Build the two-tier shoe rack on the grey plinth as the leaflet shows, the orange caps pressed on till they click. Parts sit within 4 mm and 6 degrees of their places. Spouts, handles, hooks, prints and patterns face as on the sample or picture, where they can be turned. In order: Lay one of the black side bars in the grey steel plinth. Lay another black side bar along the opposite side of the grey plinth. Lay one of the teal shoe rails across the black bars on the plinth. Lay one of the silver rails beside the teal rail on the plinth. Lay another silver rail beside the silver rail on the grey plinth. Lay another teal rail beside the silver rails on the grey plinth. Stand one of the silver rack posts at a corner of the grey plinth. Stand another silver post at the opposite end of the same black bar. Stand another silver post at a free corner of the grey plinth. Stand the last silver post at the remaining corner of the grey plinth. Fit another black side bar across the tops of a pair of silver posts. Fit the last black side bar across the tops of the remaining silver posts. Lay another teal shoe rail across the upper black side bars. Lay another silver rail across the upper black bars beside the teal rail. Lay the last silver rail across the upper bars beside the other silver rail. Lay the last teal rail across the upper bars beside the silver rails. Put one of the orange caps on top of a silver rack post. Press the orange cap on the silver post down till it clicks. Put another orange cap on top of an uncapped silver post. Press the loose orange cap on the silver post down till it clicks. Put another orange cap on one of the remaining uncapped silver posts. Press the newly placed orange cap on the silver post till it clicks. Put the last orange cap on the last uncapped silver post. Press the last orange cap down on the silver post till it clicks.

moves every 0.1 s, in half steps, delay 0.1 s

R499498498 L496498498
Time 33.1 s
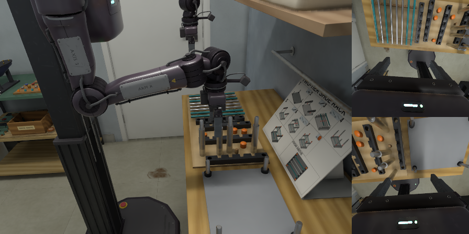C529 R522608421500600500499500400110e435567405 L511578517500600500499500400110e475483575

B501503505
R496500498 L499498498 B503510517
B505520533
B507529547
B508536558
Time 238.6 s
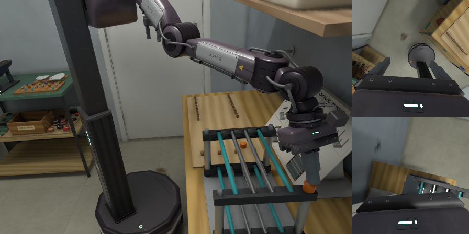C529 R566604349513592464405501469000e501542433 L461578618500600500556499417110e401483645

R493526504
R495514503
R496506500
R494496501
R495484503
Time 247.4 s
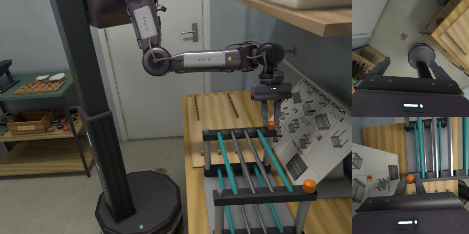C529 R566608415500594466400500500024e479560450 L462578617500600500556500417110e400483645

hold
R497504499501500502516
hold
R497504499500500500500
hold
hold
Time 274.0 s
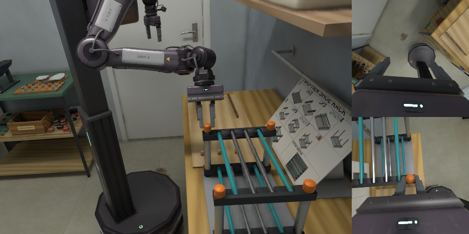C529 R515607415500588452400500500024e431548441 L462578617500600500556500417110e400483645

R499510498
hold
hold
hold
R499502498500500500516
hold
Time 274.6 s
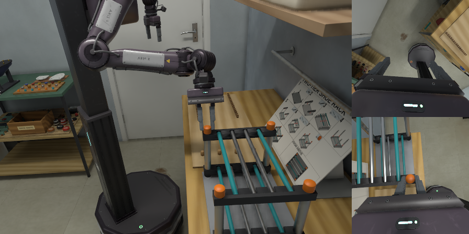C529 R515608415500588452400500500024e431548442 L462578617500600500556500417110e400483645

hold
hold
hold
R497500499
R497496499
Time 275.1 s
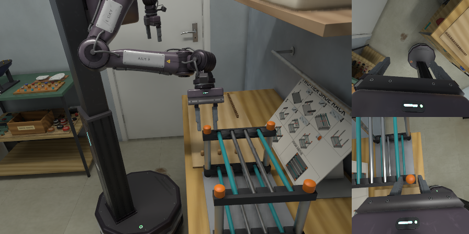C529 R515608415500588452400500500040e431549442 L462578617500600500556500417110e400483645

R499482498
R499466498
R499468494
R497478488
R499488491
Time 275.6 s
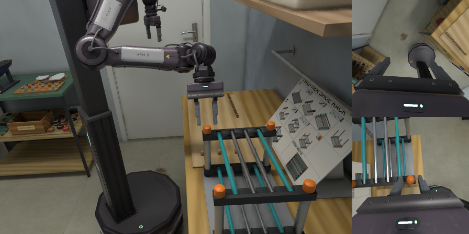C529 R515602414500588452400500500040e431546439 L462578617500600500556500417110e400483645

hold
hold
R497500499500500500460
hold
hold
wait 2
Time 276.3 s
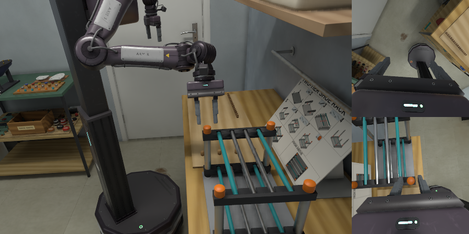C529 R515601414500588452400500500037e431546438 L462578617500600500556500417110e400483645

hold
hold
hold
hold
R499508498
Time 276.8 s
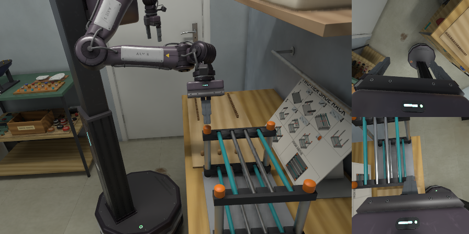C529 R515601414500588452400500500000e431546438 L462578617500600500556500417110e400483645

R499518498
R496522498
R492524495
R491532493
R493538492
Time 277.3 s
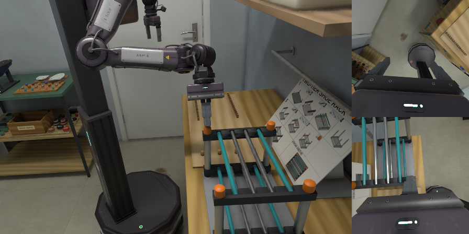C529 R515603414501587451400501500000e431548441 L462578617500600500556500417110e400483645

R492540491
hold
hold
hold
hold
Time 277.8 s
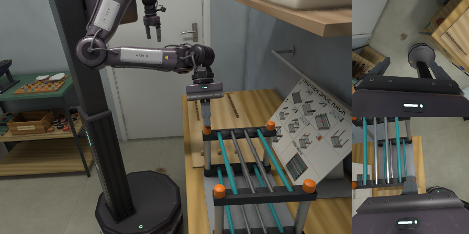C529 R515603414502587450400502500000e431548441 L462578617500600500556500417110e401483645

R494526494
R496514498
R498508497
R496504498
R496496500
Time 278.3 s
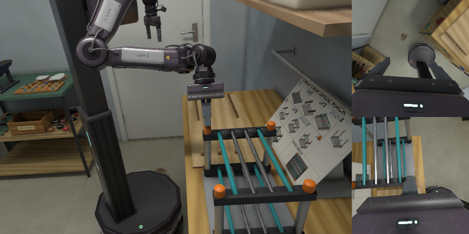C529 R516603414500587451400500500000e431547440 L462578617500600500556500417110e400483645

R496484500
R498470501
R500462507500500500540
R501454532500500500540
R502448562500500500540
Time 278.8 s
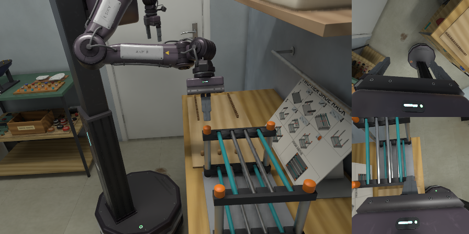C529 R516596416500588452400500500000e432540431 L462578617500600500556500417110e400483645

R500450579500500500540
R499456580500500500540
R498468564501500502540
R499480542503502501528
R498490520
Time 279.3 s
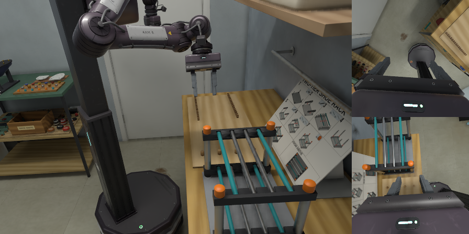C529 R516585435500587452400500500064e445529415 L462578617500600500556500417110e400483645

R498496504500500500500
hold
hold
hold
hold
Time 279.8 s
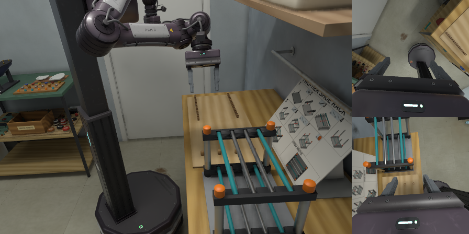C529 R516584436499588452400500500070e446528415 L462578617500600500556500417110e400483645

R498500501
R498502501
hold
hold
hold
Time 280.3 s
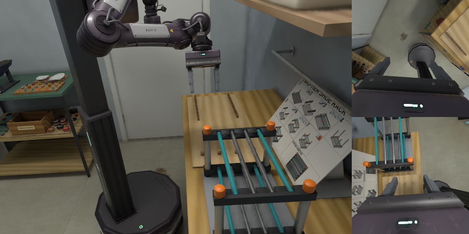C529 R516584436499588452400500500070e446528415 L462578617500600500556500417110e400483645

hold
hold
hold
hold
hold
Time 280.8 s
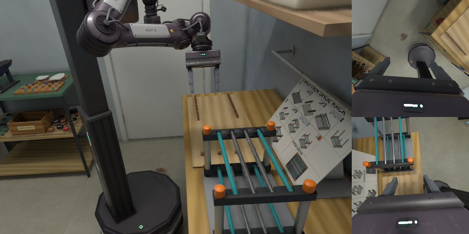C529 R516584436499588452400500500070e446528415 L462578617500600500556500417110e400483645

hold
hold
hold
hold
hold
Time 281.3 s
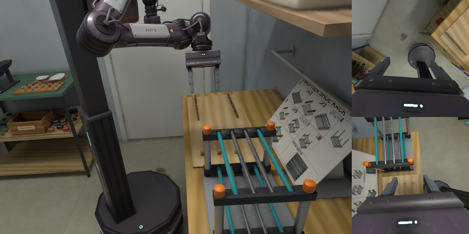C529 R516584436499588452400500500070e446528415 L462578617500600500556500417110e400483645

done
